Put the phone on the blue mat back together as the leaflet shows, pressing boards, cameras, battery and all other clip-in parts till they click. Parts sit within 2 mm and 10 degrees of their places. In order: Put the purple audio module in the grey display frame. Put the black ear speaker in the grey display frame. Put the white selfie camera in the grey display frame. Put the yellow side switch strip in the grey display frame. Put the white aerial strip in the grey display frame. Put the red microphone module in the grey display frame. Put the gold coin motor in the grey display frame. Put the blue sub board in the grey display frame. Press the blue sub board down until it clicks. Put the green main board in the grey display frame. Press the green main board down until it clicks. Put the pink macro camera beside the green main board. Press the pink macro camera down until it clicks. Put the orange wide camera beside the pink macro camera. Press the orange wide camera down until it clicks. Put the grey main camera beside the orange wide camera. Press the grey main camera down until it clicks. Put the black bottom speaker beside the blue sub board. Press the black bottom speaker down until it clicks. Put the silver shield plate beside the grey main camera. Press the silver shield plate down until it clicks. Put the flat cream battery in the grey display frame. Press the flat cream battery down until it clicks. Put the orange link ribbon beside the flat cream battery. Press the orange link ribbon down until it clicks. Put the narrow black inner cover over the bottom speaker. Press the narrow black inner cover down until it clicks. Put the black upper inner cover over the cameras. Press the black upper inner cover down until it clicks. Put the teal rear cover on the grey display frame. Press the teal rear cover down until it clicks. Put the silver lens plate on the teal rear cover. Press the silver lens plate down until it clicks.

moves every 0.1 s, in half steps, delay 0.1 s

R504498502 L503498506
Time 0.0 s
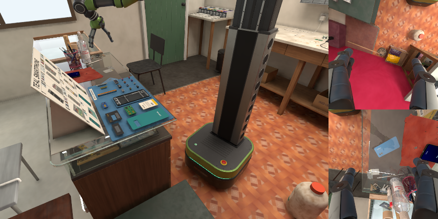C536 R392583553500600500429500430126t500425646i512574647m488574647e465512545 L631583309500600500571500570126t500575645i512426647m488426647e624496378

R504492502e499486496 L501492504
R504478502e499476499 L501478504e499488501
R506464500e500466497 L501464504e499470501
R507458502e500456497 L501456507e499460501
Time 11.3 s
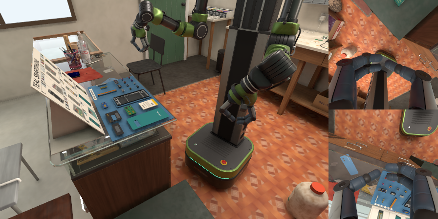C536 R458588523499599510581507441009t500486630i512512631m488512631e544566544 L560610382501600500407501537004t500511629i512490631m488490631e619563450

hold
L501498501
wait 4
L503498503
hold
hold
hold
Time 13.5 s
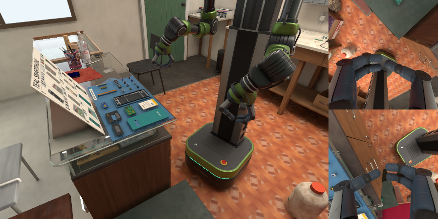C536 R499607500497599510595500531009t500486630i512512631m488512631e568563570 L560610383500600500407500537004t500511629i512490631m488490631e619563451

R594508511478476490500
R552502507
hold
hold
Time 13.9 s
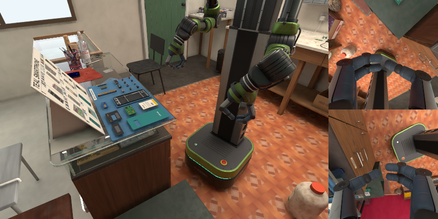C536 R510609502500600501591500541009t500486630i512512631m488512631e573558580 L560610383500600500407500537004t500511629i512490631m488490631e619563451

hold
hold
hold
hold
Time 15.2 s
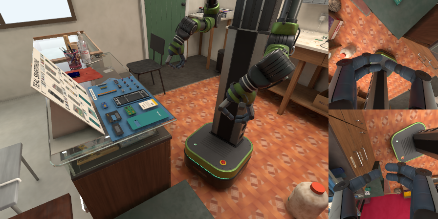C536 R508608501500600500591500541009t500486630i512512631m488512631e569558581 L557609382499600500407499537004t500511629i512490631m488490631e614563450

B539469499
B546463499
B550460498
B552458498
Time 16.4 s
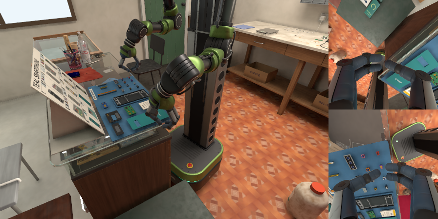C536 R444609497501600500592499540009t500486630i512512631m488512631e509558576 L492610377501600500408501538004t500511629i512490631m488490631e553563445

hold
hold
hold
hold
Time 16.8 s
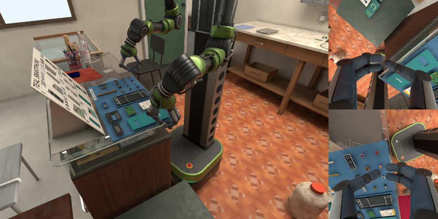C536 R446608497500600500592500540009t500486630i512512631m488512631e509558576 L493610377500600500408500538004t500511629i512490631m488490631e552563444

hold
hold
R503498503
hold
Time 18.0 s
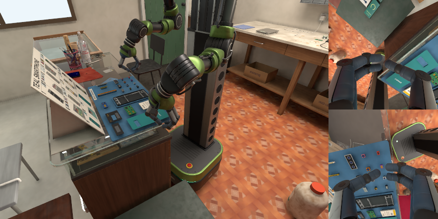C536 R445609497500600500592500540009t500486630i512512631m488512631e508558576 L493610377500600500408500538004t500511629i512490631m488490631e552563444

R507510469495506510500
R509534465494512517500
R508558473490516522500
R506566486492514521500
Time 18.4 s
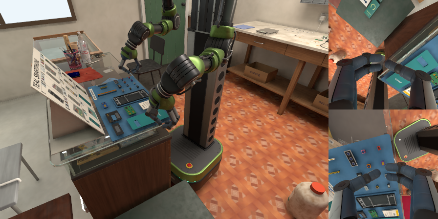C536 R446613492493600498593507535009t500486630i512512631m488512631e504559577 L492610377500600500408500538004t500511629i512490631m488490631e552563444

R504560496494510517500
R503540500497506511500
hold
hold
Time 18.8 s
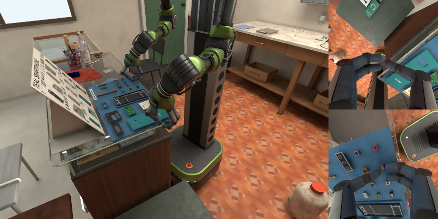C536 R446620491485599496594515530009t500486630i512512631m488512631e501558579 L493610377500600500408500538004t500511629i512490631m488490631e552563444

hold
R501500501
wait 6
Rt500505500i500496500m500496500
Ri500495500m500495500
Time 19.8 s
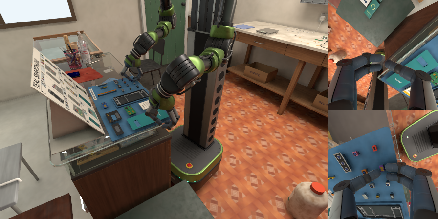C536 R446621491485599496594516530008t500487630i512512631m488512631e500558579 L493610377500600500408500538004t500511629i512490631m488490631e552563444

Rt500505500i500495500m500495500
Rt500505500i500495500m500495500
Rt500502499i500499499m500499499
Rt500503497i500498498m500499498
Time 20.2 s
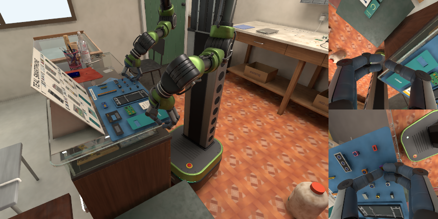C536 R446621491485599495594516530000t500492630i512508632m488507631e500558579 L493610377500600500408500538004t500511629i512490631m488490631e552563444

R500496500i500497497
R500480494t500504498i500496498m500498499
R499462484t500502499m500499500
R497460449497500500500t500502500
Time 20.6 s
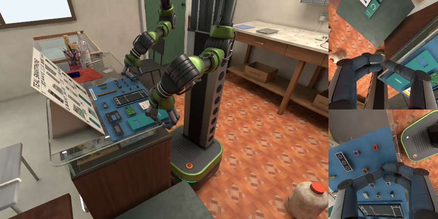C536 R446619491485599496594516530000t500492629i512509631m488506629e500558579 L493610377500600500408500538004t500511629i512490631m488490631e552563444

R493468412496500498500m500500501
R489482378
R485490362496498498500
R485496356494498497500
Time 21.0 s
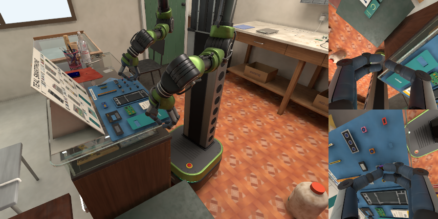C536 R444615477486599494594516530000t500492630i512508631m488506630e496562570 L493610377500600500408500538004t500511629i512490631m488490631e552563444

R485496356493498498500
R485496356493500498500
R487496355493500498500
R485498356t500503498
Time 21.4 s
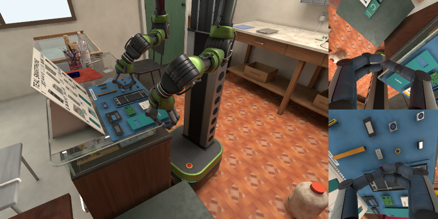C536 R442615451487599491594515530000t500492630i512508631m488506630e488566545 L493610377500600500408500538004t500511629i512490631m488490631e552563444

R486504363496498498500
R489518391496498498500t500504497m500499499
R494532425i500496498
R498530462497500500500
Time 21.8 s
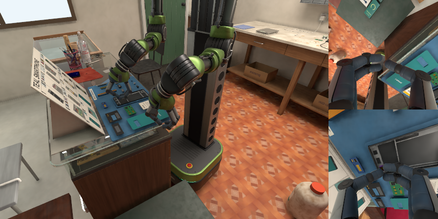C536 R440617432488599489594515530000t500492630i512509631m488505629e484565528 L493610377500600500408500538004t500511629i512490631m488490631e552563444

hold
Rt500503498
Rt500502499i500496498m500501501
hold
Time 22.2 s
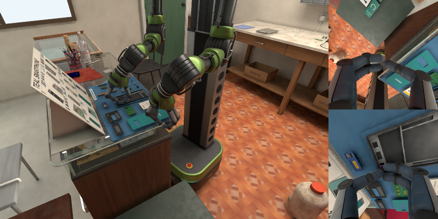C536 R440619430488599488594515530000t500492629i512509632m488505629e483564526 L493610377500600500408500538004t500511629i512490631m488490631e552563445

hold
hold
hold
R499498501
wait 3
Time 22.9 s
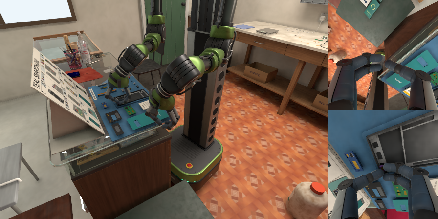C536 R439619430488599488594515530000t500492629i512509632m488506630e483564526 L493610377500600500408500538004t500511629i512490631m488490631e552563445

R500500503
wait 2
R498500504493506490500
R497502506491510481500
R497502506491510481500
hold
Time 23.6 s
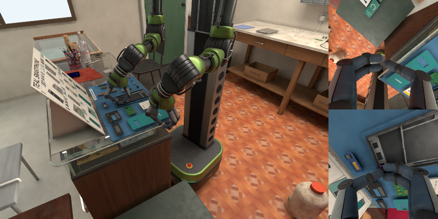C536 R439620430493599486596511527000t500492629i512509632m488506630e483564526 L493610377500600500408500538004t500511629i512490631m488490631e552563445

hold
R501500501499502499500
hold
hold
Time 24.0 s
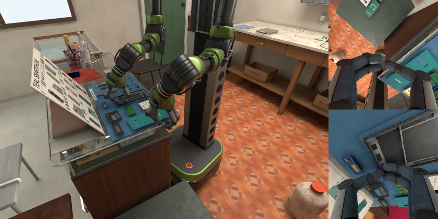C536 R439620430496599484597508525000t500492629i512509632m488506630e482564526 L493610377500600500408500538004t500511629i512490631m488490631e552563445

hold
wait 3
Rt500501500i500498499
Rt500501500i500499500
Rt500498500i500502500m500502500
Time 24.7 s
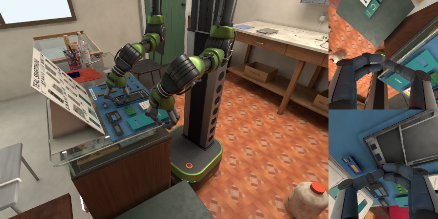C536 R439620430496599484597508524000t500492630i512509632m488506630e482564526 L493610377500600500408500538004t500511629i512490631m488490631e552563445

Rt500497500i500503500m500503500
Rt500496500i500504500m500504500
Ri500502500
Rt500497500
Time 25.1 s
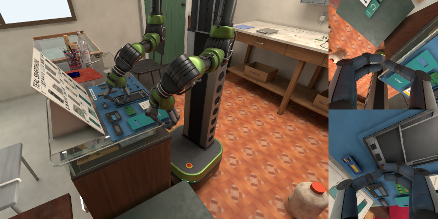C536 R439620430496599484597508524003t500490629i512512632m488509630e482564526 L493610377500600500408500538004t500511629i512490631m488490631e552563445

Rm500501500
Rm500501500
hold
Rt500499501
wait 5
R505482512
R511468527501498501500t500498501i500502500m500502500
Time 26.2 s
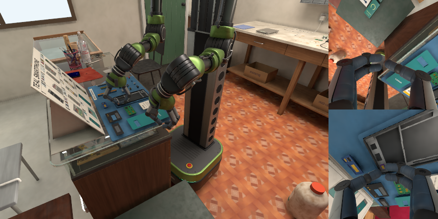C536 R439620430496599484597508524007t500487629i512512632m488510630e482564526 L493610377500600500408500538004t500511629i512490631m488490631e552563444

R524464556504498504500t500498500i500501499
R538474587507496507500t500499500m500502500
R547486608508496509500
R553494620509496510500
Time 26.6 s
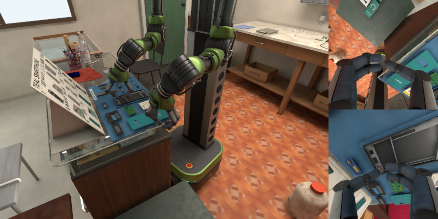C536 R442616436494599486596509526010t500486630i512513631m488512630e485565533 L493610377500600500408500538004t500511629i512490631m488490631e552563445

R554498621511496509500
R554500621511496509500
R553504620511496509500
R550510614511496509500
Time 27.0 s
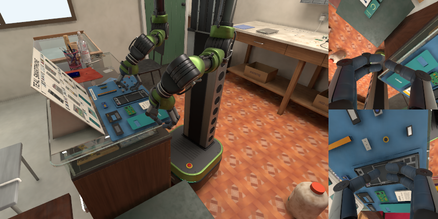C536 R451615457489599491595514529010t500486630i512513631m488513630e489565555 L493610377500600500408500538004t500511629i512490631m488490631e552563444

R537524588
R524536556
R513532529
hold
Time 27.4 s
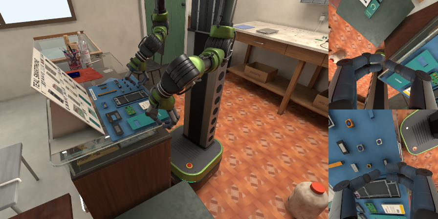C536 R457619471485599495594516530010t500486630i512513631m488513630e489564565 L493610377500600500408500538004t500511629i512490631m488490631e552563444

hold
R501502501
hold
hold
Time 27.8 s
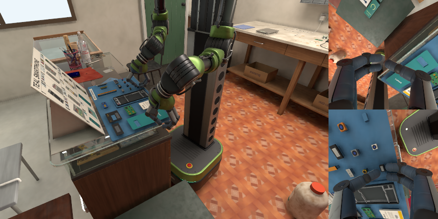C536 R457621471485599495594515531010t500486630i512513631m488513630e489564566 L493610377500600500408500538004t500511629i512490631m488490631e552563444

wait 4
Rt500505500i500496500m500496501
Ri500495500
Rt500506500i500495500m500495500
Rt500506500i500495500m500494500
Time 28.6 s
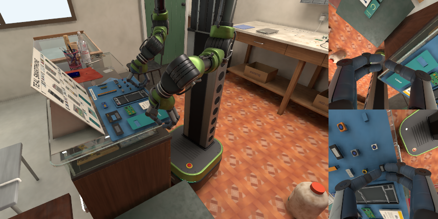C536 R457621471485599495594515531003t500490630i512510631m488510631e489564565 L493610377500600500408500538004t500511629i512490631m488490631e552563444

Rt500501499i500499499m500499499
Rt500502498i500498499m500499499
R501498501t500502497i500497497m500499498
R499482499t500504498m500498499
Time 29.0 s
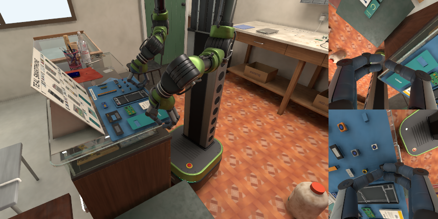C536 R457621471485599495594515531000t500492629i512509631m488507630e489564565 L493610377500600500408500538004t500511629i512490631m488490631e552563444

R495468491i500496498
R480462467
R465468437t500503498
R450478410
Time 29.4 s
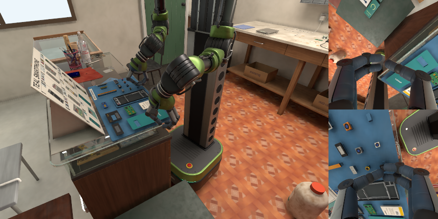C536 R456617469485599495594515531000t500493629i512509631m488505629e489564561 L493610377500600500408500538004t500511629i512490631m488490631e552563444

R441488397
R437494390
R436498388499500501500
R437500390
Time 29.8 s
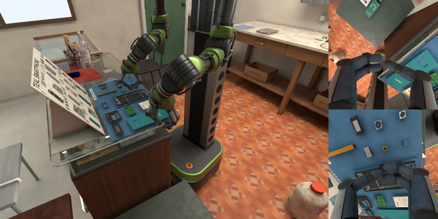C536 R448615455486599496594515531000t500493629i512509631m488505629e488566548 L493610377500600500408500538004t500511629i512490631m488490631e552563444

R440506398
R454518423
R471530451
R487528477
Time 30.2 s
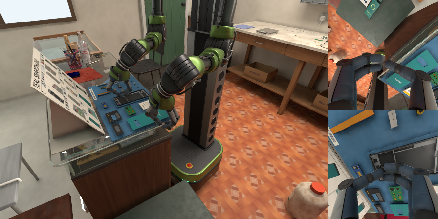C536 R437617437485599496594515530000t500493629i512510631m488505629e483565528 L493610377500600500408500538004t500511629i512490631m488490631e552563445

hold
hold
hold
hold
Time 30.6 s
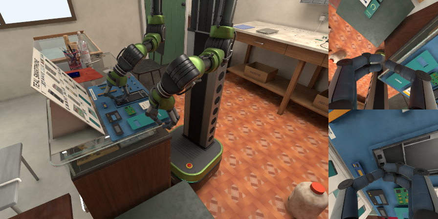C536 R436620435485599495594516530000t500493629i512510631m488505629e483565527 L493610377500600500408500538004t500511629i512490631m488490631e552563445

hold
Rt500502499i500495497
hold
hold
R497500503500504492500
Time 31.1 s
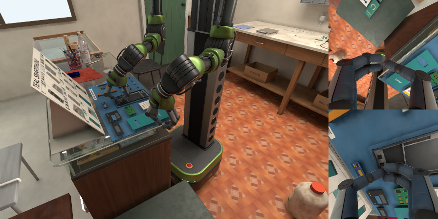C536 R436620435485599495594516530000t500492629i512509631m488505629e483565527 L493610377500600500408500538004t500511629i512490631m488490631e552563444

R496502501501506483500
R496502501502506482500
hold
R500500503500502494500
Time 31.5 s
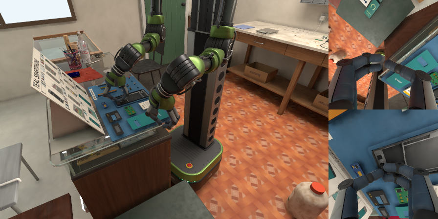C536 R436620435492600496596509528000t500492629i512509631m488505629e482564525 L493610377500600500408500538004t500511629i512490631m488490631e552563445

hold
hold
Rt500502499i500496498
Rt500501500i500499500
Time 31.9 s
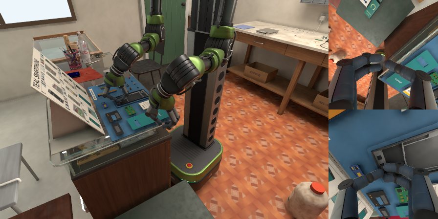C536 R436620435494600496596507527000t500492629i512509631m488505629e482564525 L493610377500600500408500538004t500511629i512490631m488490631e552563445

Rt500499500i500501500m500501500
Rt500498500i500502500m500503500
Rt500496500i500504500m500504500
Ri500502500
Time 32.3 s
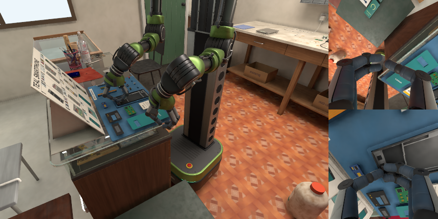C536 R436620435494600496596507527000t500491629i512510631m488506629e482564525 L493610377500600500408500538004t500511629i512490631m488490631e552563445

hold
hold
Rt500499500
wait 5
R504482513
R510466529t500498500i500501500m500502500
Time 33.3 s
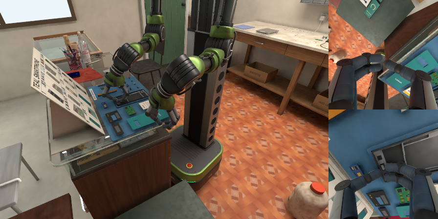C536 R436620435494600496596507527005t500488629i512512631m488509629e482564525 L493610377500600500408500538004t500511629i512490631m488490631e552563445

R520464563500500503500m500503501
R532474595500502506500m500503501
R541488622500502508500m500503501
R545494632498502510500
